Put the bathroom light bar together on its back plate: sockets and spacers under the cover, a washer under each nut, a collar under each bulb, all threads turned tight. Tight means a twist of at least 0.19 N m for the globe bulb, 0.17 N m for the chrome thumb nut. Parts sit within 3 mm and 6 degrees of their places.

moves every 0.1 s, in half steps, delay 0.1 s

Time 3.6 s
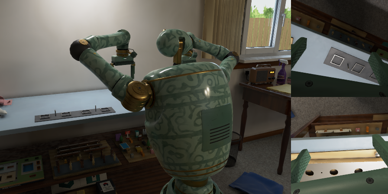C517 R563584629500600500418500442110e631556631 L471580583499600500418499442110e433534523

hold
R501492497 L501492497e508482493
R503478497e504478492 L503476497e520456483
R503464495e505462488 L503462497503500501500e525440480
R501464497e505458488 L501464497e522444483
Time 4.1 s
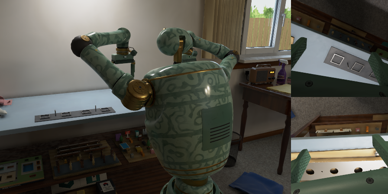C517 R563582629500600500418500442110e631554630 L471578583499600500418499442110e435530521

R498478501e501470491 L500480500500500500500e516462491
R497496503 L497498503e509486501
Le503498501
hold
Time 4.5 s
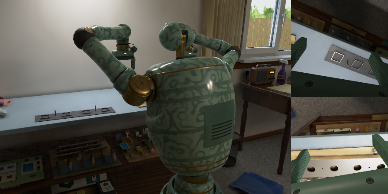C517 R563578629500600500418500442110e631547629 L471574583499600500418499443110e439521519

L503496497500500500500
hold
hold
B502499498
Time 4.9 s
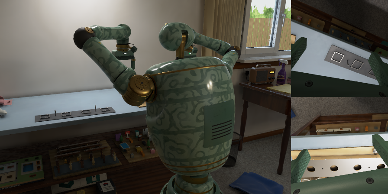C517 R563577629500600500418500442110e631548629 L471573583499600500418499442110e439521519

B504497495
B506495492
B509493490
B511492488
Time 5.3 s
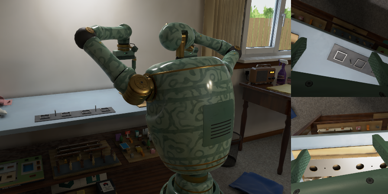C517 R566577631500600500417500444110e633548630 L473573587499600500417499444110e439521522

B513490485
B515489482
B516487481
B518486479
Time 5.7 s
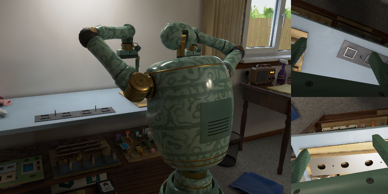C517 R572577639500600500415500448110e639548633 L477573599499600500415499448110e440521535

B519485477
B521484475
B522483474
B523482473
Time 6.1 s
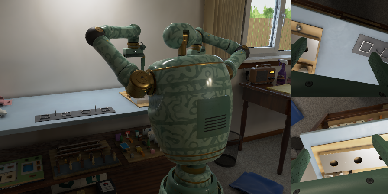C517 R582577648500600500411500454110e648548638 L485573615499600500411499454110e443521553

B524481472
B524481471
B524481471
B525481471
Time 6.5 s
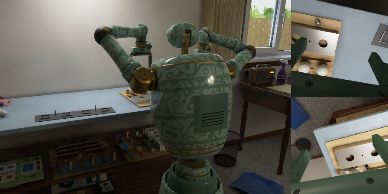C517 R593577658500600500408500460110e659548643 L494573632499600500408499461110e449521576

L499498498 B525481471
B524481471
B523481472
B523482473
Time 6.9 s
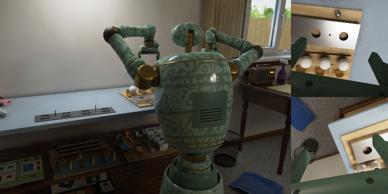C517 R609577669500600500405500470110e672548647 L507573653499600500405499470110e456521599

B522483474
B521484475
B520485477
B518486479
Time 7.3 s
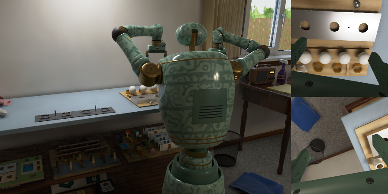C517 R622577677500600500403500477110e684548650 L520573669499600500403499477110e465521619

B516487480
B515488482
B513490485
B511492488
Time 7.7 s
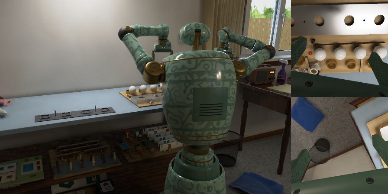C517 R633577682500600500401500483110e693548652 L530573680499600500401499483110e472521634

B509494490
B507495492
B504497495
hold
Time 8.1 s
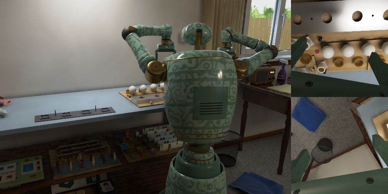C517 R638577684500600500401500486110e697548653 L535573685499600500401499486110e476521642

hold
R506500505500506500500 L503504503500502500460
R514506512500516500500 L510512513500504500460
R521508521500536500500 L522526529500516500466
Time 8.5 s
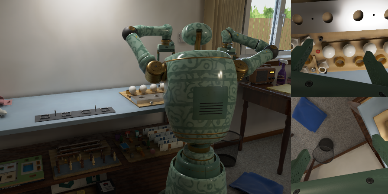C517 R638578685500600500401500489110e698548653 L535574686499600500401499487074e477521643

R522508524500554500500 L531536540500528500500
R525510526500564500500 L536544549500540500500
R525510526500564500500 L542548554502548499500
R524510524500564500500 L543552556501552497500
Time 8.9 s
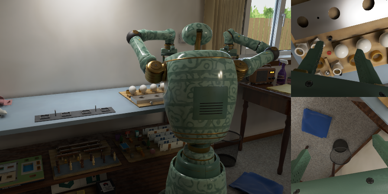C517 R643580689500600500403500523110e699550652 L541581694499600500400499505056e483527652

R524510524500564500500 L543552556501552497500
R524512524502564499500 L541554556502552499500
R524516522500564500500 L540558555502554499500
R521520521500564500500 L539562551501552497500
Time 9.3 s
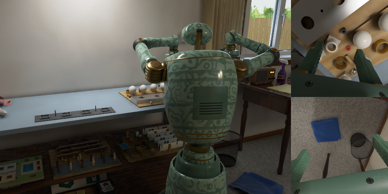C517 R649583696500600500429500570110e700553652 L551594707499600500412500547056e492540663

R519524519499562498500 L535566546501548497500
R516532516499552498500 L526566536502534499500
R515540514502538499500 L518560526502518499500
R509536508502520499500 L510544513502508499500
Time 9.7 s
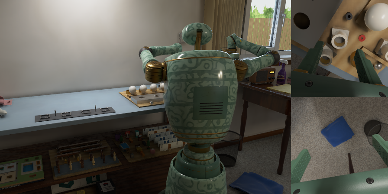C517 R652588699500600499461501592110e701556652 L557607716500600499429501570056e501554670

R503528503 L503528503
R500516500 L500514500
R501508497 L500506500
hold
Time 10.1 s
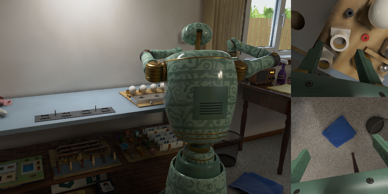C517 R654595701501600500469500595110e702559651 L559614718501600500431501573056e503559671

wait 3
L499498498
hold
R499496498
L499498498
hold
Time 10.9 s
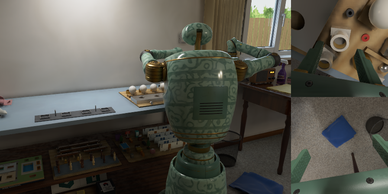C517 R654595701501600500469500595110e702560651 L559614717501600500431500572056e503559671

hold
L500508500
L500522500
L500540500
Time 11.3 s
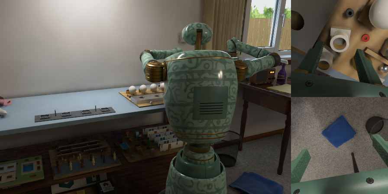C517 R654595701501600500469500595110e702559651 L559615718500600500431500572056e503560671

L500552500501500502500
L500546500
L499532498
L499518498
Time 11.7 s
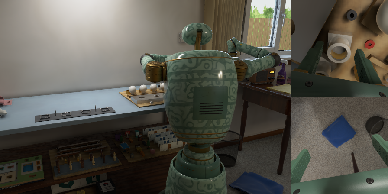C517 R654595701501600500469500595110e702559651 L559625718499600500431500572056e503565672

hold
L500500500
L500500500500500500460
L499500498500500500460
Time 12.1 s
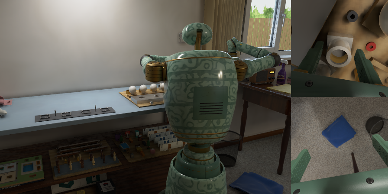C517 R654595701501600500469500595110e702559651 L559627718500600500431500573056e503567672

L499498498500500500460
L499498498500500500490
L500498500500500500490
L499498498500500500490
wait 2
L500498500
